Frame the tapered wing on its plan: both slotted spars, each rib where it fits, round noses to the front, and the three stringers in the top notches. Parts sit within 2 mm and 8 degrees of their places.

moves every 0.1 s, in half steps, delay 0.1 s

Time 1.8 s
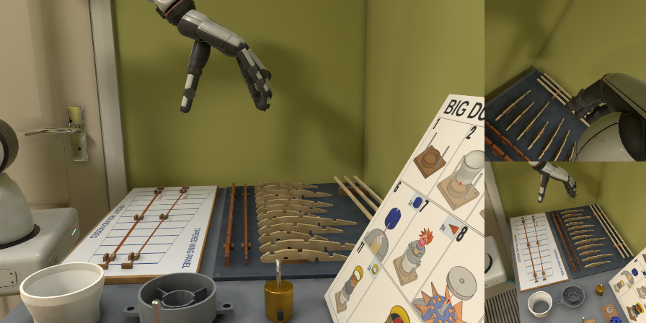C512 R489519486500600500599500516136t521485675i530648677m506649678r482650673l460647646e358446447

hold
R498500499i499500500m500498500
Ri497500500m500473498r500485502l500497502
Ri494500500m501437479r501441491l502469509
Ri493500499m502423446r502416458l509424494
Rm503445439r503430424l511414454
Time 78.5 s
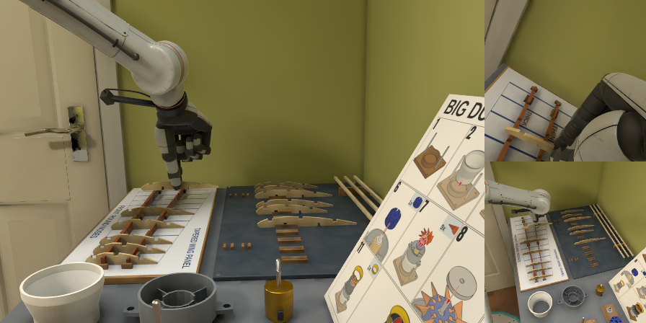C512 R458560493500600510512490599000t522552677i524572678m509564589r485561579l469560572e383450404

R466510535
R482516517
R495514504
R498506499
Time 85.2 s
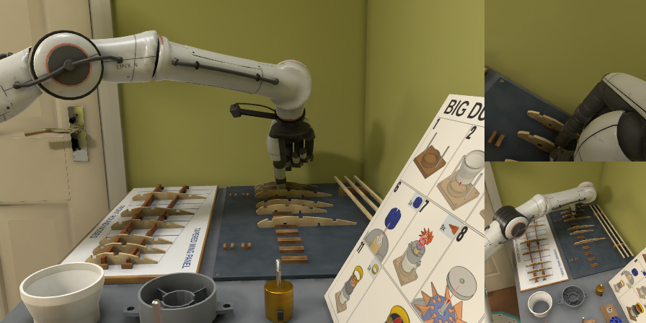C512 R521570508500599510512490599000t522553677i523577679m509562605r486557594l470556584e430498422

Rt499504500i500496499
Rt500502499i501495498
Rt500505498i501492498m500500498r500500498l500500498
R497494498t501508497i502490497m500499495r500500496l500500496
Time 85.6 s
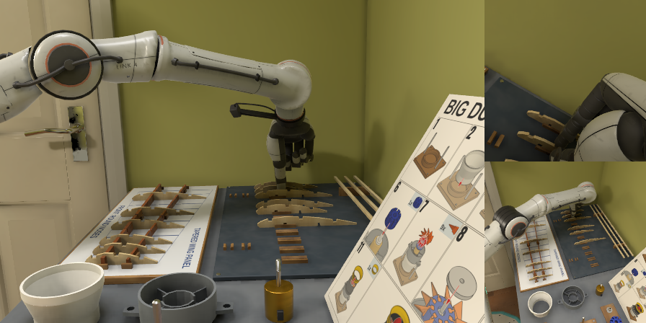C512 R521570508500599510512490599000t521553677i523575679m509562605r486557593l470556584e430498422

R497480498r500500496l501500496
R493464492m500500495r500500496l501501496
R482452481m500500495r500500496l501501496
R469454469r500501496
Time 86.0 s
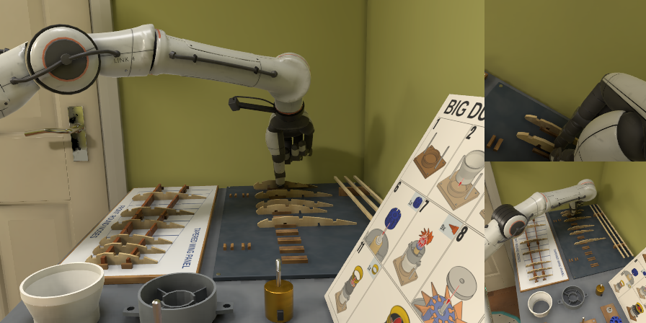C512 R520564507500599510512490599000t522554676i524574679m509561598r486557588l470557579e428493421

R452470454m500500496r500501496l500501497
R442486441m500500496r500501496l500501497
R434494435
R429496431m500501496r500501496l500501497
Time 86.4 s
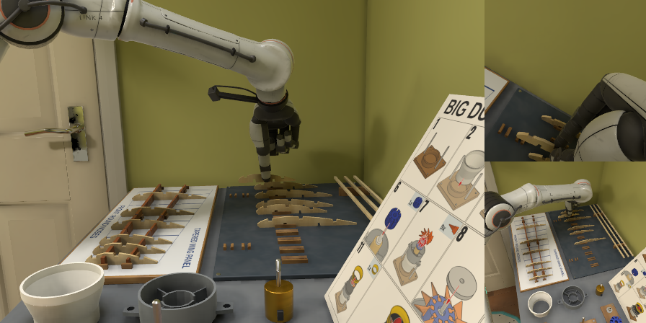C512 R508560495501599511512489599000t522554676i524574679m509561593r486558583l470558575e417474413

R428498430
R427498427
R428498430i501492497m500502498r499502499l500501499
R428498430
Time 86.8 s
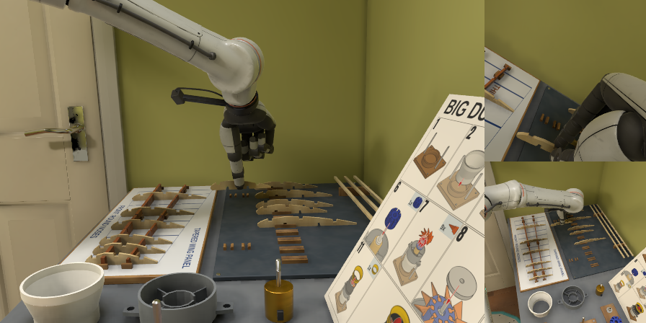C512 R492560480502599511512488599000t522554676i524574679m509563590r486559580l469559573e404460404

R426498429
R429498428
R429498428
R428498430
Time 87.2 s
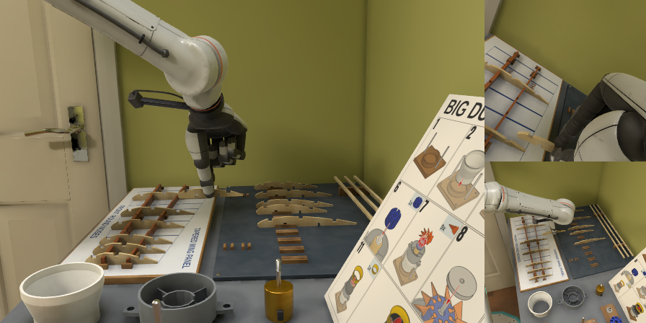C512 R477560464502599511512488599000t522554676i524574678m509564589r486560580l469560572e390451396

R428498430
R428498430
R429500428
R431502432
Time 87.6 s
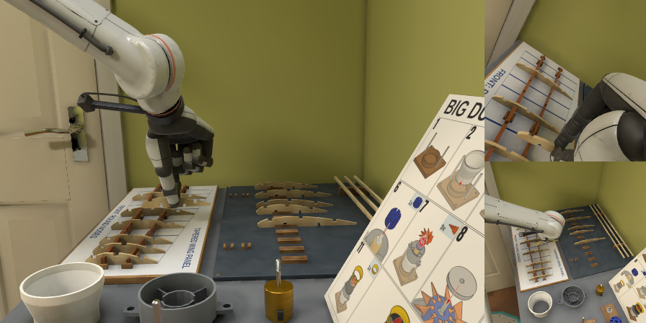C512 R461560449502599511512488599000t522554676i524574678m509564589r486560580l469560572e374446390

R442504444
R455508456
R475516473
R490520487
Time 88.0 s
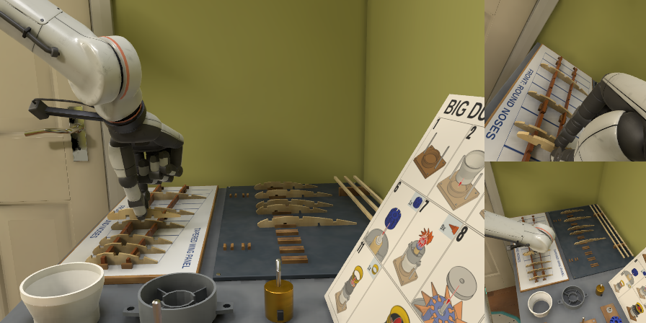C512 R451562439501599511512489599000t522554676i524574678m509564589r486560580l469560572e366445388

R498512496
hold
hold
hold
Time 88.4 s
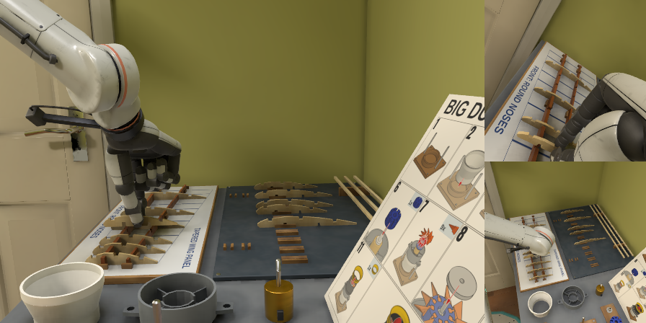C512 R451564439500599510512490599000t522554676i524574678m509564589r486560580l469560572e367445388

R500500500498502499500
R499502502497504498500
R499504502498502496500
R498508499
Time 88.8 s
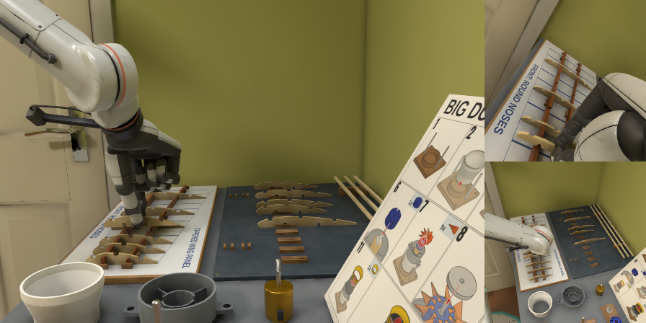C512 R451564439502600509513491599000t522554676i524574678m509564589r486560580l469560572e366445388

R500510497
R500510497
R500510500
R500510500
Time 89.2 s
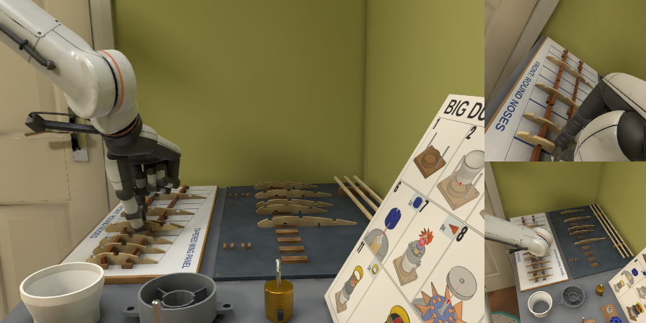C512 R451567439502600509513491599000t522554676i524574678m509564589r486560580l469560572e368445388

R498510499
R498508499
Rt502508498i501493498r500501499
hold
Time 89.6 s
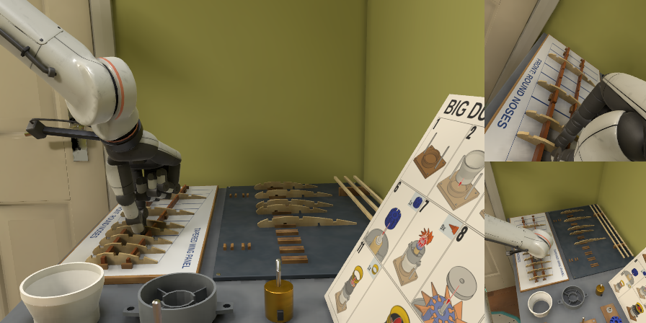C512 R451569439502600509513491599000t522554676i524574679m509564589r486560580l469560572e369445388

hold
hold
R498500499t501506498i501493498
Rt500502499i500497499
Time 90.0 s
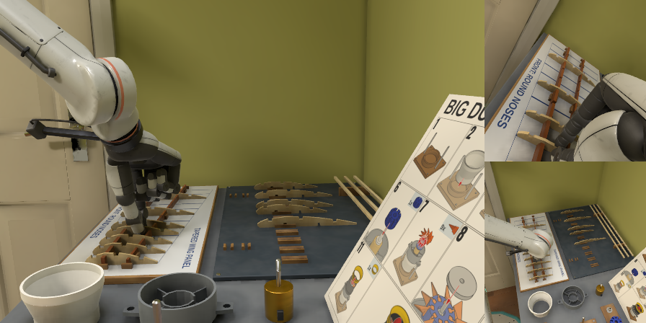C512 R451569439502600509513491599000t522554676i524575679m509564589r486561579l469560572e369445388

Rt500499500i500501500
Rt500499500
Rt500499500i500502500
Rt501498500i500502500
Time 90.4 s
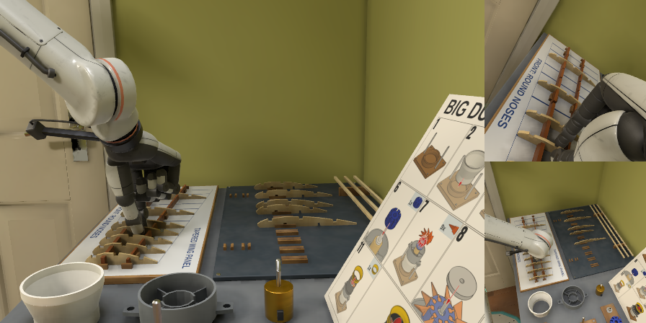C512 R451569439502600509513491599000t522552677i523576679m509564589r486561579l469560572e369445388

Rt500495500i499507500m500499502r500499501l500499501
Rt500491500i498513500m500498507r500498506l501498505
Rt499494500i498510499m500499505r500498505l500498504
Rt500498500m500499509r500498509l501498508
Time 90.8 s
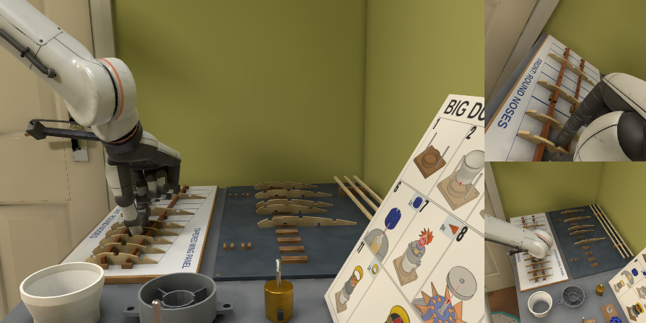C512 R451569439502600509513491599009t521545677i522587678m509563594r486559584l469558576e369445388

R500496497t500501500i500501500m500500506l500500505
R501484498m499501506r500499506l500501504
R504468501i500499500m499500503l500500502
R521460509m500500503r500500503
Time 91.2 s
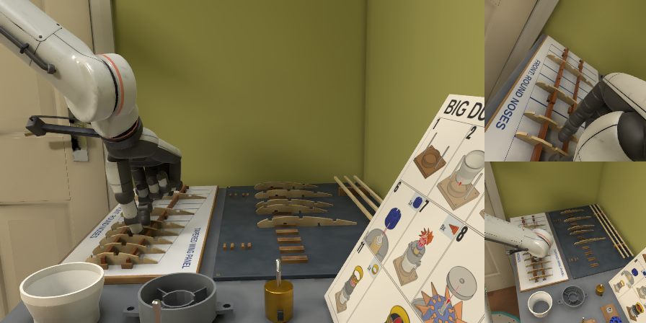C512 R451565439502600509513491599009t522545677i522588678m509563601r486557591l469558581e367445388

R547460518m500500503l501499501
R569474528m500500503r500500502l501499501
R585490534l501499501
R591498536502500501500l501499502
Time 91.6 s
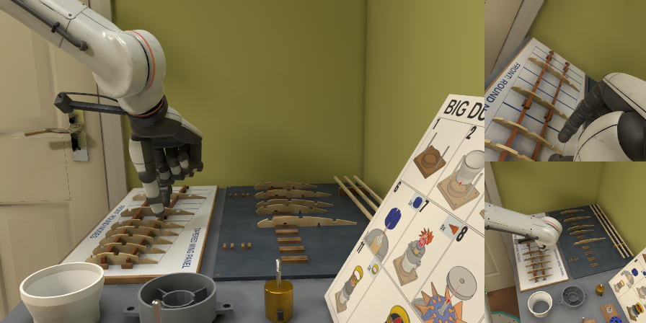C512 R465560445502600508513491599008t522545677i522587678m509562605r486557594l470556583e377447390

R589500535
R589498535503498500500
R587498534
R587498534
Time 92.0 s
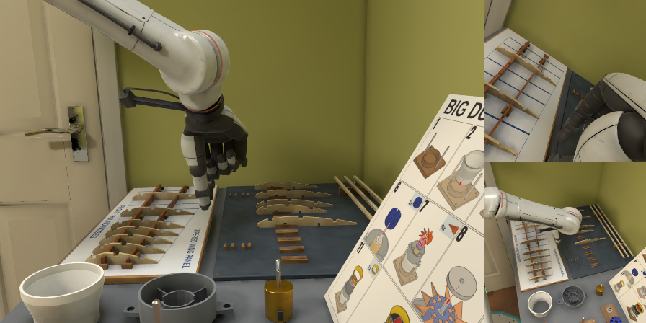C512 R485560453499600509512491599008t521545677i522587678m509562605r486557594l470556584e396454394

R589498535
R589498535502500497500
R591498536
R587500534
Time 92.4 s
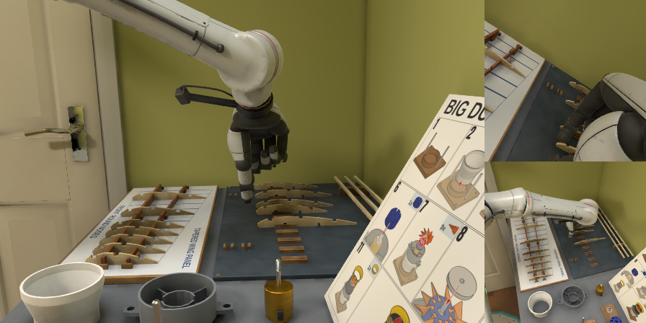C512 R505560461499600509512491599008t521545677i522587678m509562605r486557594l470556584e412465399

R586502532502500497500
R568508526
R550514520
R527518511
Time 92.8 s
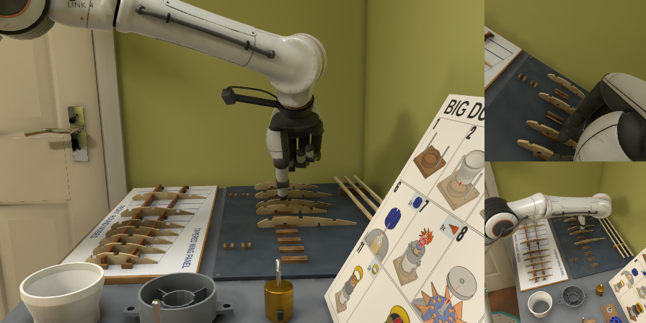C512 R521562467499600510511491599008t521545677i522587678m509562605r486557594l470556584e425479403

R512520504
R503512500
hold
hold
